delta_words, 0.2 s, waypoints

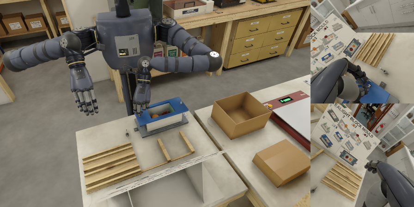R -265 492 575, 1 100 0, 36 0 -93, 96, tips 15 -22 117, 21 117 118, 4 117 119, -12 117 115, -28 113 96. L -103 647 672, -6 100 -2, 15 2 99, 8, tips 15 -34 124, 24 -57 126, 6 -58 125, -10 -42 56, -22 -41 51. Base. Camera 774, -3 67 74, 100 4 0

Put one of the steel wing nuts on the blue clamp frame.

R left 1t500499500i500500500m500500499r500501500l500501499 L left 1 down 5 near 1 close 8t503488497i498507498m500505498r500501501l500499500 B500500500
